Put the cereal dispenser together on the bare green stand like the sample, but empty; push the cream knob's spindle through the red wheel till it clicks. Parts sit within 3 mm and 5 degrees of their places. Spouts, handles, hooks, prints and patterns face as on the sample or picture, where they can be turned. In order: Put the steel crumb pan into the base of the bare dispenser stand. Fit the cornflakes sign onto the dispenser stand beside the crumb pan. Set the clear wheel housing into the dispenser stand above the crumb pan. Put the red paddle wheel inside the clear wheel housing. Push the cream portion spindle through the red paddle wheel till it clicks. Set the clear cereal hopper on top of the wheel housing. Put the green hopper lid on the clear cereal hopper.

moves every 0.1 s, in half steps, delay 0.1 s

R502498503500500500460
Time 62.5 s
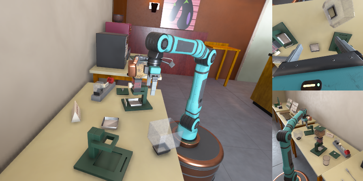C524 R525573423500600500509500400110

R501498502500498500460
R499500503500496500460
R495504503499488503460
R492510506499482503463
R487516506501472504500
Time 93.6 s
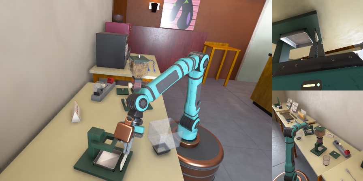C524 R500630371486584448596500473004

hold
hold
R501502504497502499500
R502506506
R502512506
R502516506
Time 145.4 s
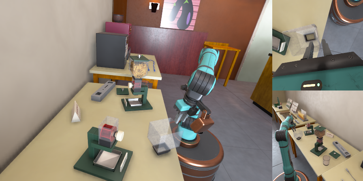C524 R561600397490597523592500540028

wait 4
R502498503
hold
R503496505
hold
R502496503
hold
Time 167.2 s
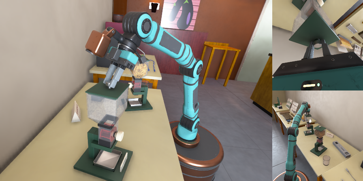C524 R480549371464586465570500428026

hold
hold
hold
R503492505500500500540
R507484507500500500540
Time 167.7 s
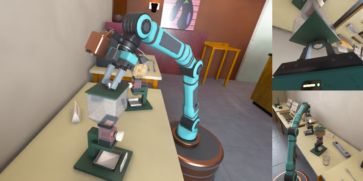C524 R480549371464586465570500428065

R511472512498500501540
R517458518498500501526
R523442523
R528424527
R528418527
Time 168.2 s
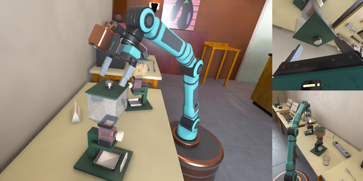C524 R483542373464586464570500428110

R524420525
R519434521
R515450514
R510466510
hold
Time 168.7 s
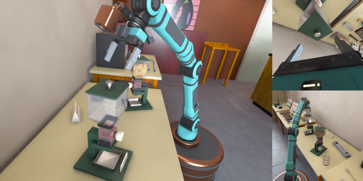C524 R486530377464586464570500428110

hold
hold
hold
hold
hold
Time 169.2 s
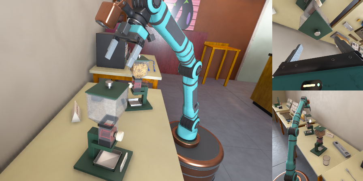C524 R486529377464586464570500428110

hold
hold
hold
hold
hold
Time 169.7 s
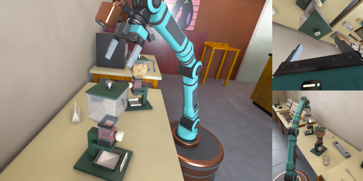C524 R486529377464586464570500428110

done
